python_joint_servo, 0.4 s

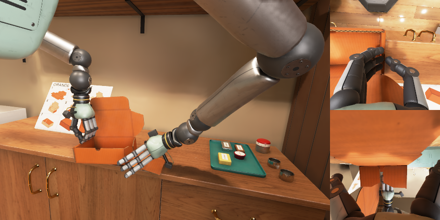R joints 53 55 -100 90 -14 29 -56, 467 -131 42, 9 85 -51, -100 7 -5, 126, tips 0 -102 125, 23 109 122, 0 101 129, -23 101 130. L joints 87 22 -115 98 -65 -6 73, 475 94 80, -1 0 -100, 4 100 0, 3, tips 0 10 143, 23 -11 146, 0 -11 145, -23 -11 146. Torso joints 833. Base. Camera -112 -347 354, 96 17 -21, 19 -98 6
right.servo_j([0.928, 0.955, -1.742, 1.563, -0.249, 0.503, -0.971])
right.gripper.move(0.126)
right.move_thumb(0.000, -0.102, 0.125)
right.move_index(0.023, 0.109, 0.122)
right.move_middle(0.000, 0.101, 0.129)
right.move_ring(-0.023, 0.101, 0.130)
left.servo_j([1.511, 0.382, -2.002, 1.711, -1.128, -0.111, 1.274])
left.gripper.move(0.003)
left.move_thumb(0.000, 0.010, 0.143)
left.move_index(0.023, -0.011, 0.146)
left.move_middle(0.000, -0.011, 0.145)
left.move_ring(-0.023, -0.011, 0.146)
torso.move(0.833)
base.move(0.000, 0.000, 0.000)

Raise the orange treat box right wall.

right.servo_j([1.057, 1.065, -1.765, 1.646, -0.445, 0.574, -0.943])
right.move_thumb(0.000, -0.103, 0.124)
right.move_index(0.023, 0.105, 0.126)
right.move_middle(0.000, 0.102, 0.128)
right.move_ring(-0.023, 0.102, 0.128)
left.servo_j([1.501, 0.202, -1.959, 1.616, -1.170, -0.086, 1.367])
left.gripper.move(0.007)
left.move_thumb(0.000, 0.013, 0.145)
left.move_index(0.023, -0.012, 0.147)
left.move_middle(0.000, -0.012, 0.147)
left.move_ring(-0.023, -0.012, 0.147)
torso.move(0.835)
